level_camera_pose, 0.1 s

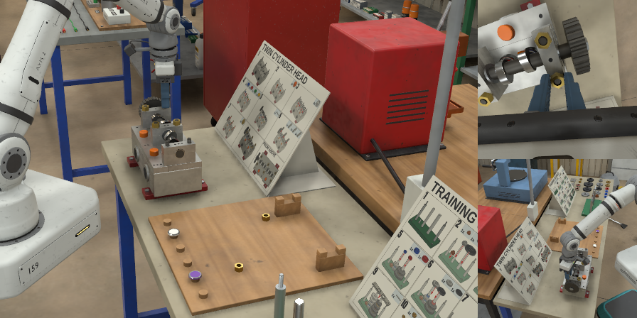R -179 720 1725, 0 100 1, -13 -1 99, 18. Base. Camera 871, 1 46 89, 100 -2 0
R455680681500600501487499599018 B500500500

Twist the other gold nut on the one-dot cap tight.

R455680681500600500482500598000
